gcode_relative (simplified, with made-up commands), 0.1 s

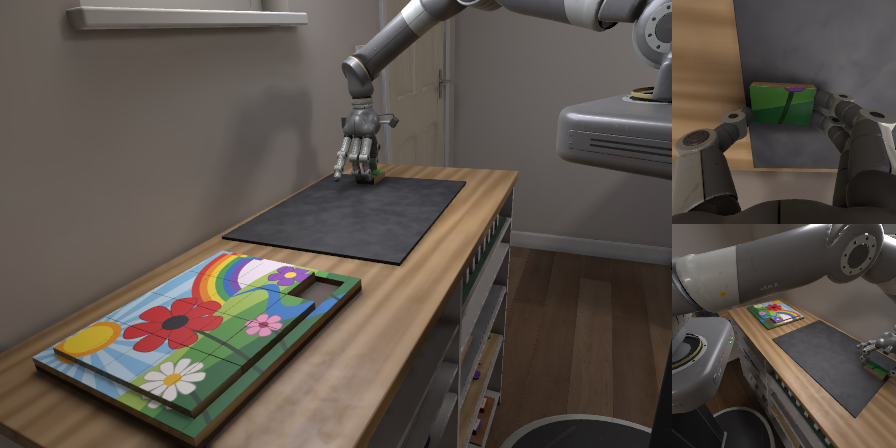R 779 113 40, -1 2 -100, -52 86 2, 76, tips 0 -53 176, 30 46 178, 0 46 178, -30 120 161. Base. Camera -306 838 385, 81 -46 -36, -52 -85 -8

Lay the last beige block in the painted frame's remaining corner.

G91 G1 X0.0 Y0.1 Z10.5 A0.0 B0.0 C0.0 S60.8
M100 (thumb) 0.0 2.2 0.0
M100 (index) 0.0 -2.2 -0.1
M100 (middle) 0.0 -2.1 -0.1
M100 (ring) 0.0 -3.7 2.2
